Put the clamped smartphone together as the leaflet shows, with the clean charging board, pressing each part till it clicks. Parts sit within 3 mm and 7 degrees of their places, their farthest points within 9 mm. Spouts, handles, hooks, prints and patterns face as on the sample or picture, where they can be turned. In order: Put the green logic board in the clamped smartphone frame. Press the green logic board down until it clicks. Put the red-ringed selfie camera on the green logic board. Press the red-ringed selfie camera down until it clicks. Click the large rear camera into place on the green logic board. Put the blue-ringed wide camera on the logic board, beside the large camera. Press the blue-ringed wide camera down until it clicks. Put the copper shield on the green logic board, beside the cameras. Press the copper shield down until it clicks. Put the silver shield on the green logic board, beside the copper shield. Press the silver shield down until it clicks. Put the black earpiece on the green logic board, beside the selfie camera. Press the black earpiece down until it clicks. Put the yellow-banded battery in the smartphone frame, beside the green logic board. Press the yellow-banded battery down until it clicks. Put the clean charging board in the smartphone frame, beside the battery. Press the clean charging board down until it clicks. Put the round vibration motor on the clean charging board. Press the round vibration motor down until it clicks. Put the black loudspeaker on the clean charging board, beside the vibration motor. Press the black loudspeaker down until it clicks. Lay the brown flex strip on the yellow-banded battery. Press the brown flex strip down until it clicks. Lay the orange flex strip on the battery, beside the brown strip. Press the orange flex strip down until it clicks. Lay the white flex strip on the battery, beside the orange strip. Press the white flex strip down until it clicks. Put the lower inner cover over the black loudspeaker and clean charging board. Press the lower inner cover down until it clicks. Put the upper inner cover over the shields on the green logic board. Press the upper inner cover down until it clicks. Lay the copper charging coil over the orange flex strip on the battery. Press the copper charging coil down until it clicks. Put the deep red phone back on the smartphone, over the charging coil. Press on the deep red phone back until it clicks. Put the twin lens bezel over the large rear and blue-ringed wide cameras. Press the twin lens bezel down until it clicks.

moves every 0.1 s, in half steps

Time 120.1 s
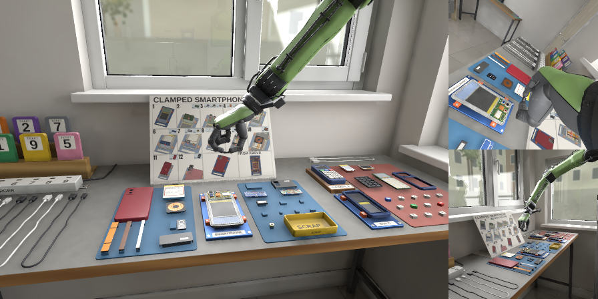C519 R504561422491600498402491482005t518532607i518560608m506544563r490542556e574459414

R500502500
R500510500e500510500
R500522500e500522500
R500536500e501536498
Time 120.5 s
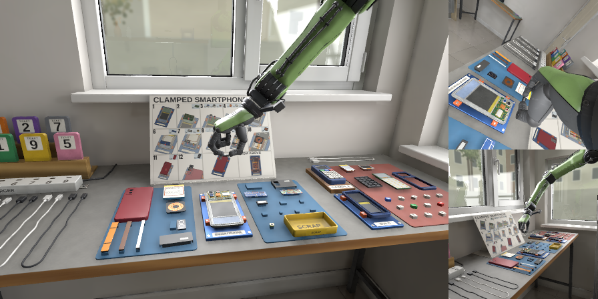C519 R504564422491600498402491482005t518532607i518560608m506544563r490542556e574461414

R500548500e504550498
R500558500e509560494
R497556500e506556495
R497550500e504550498
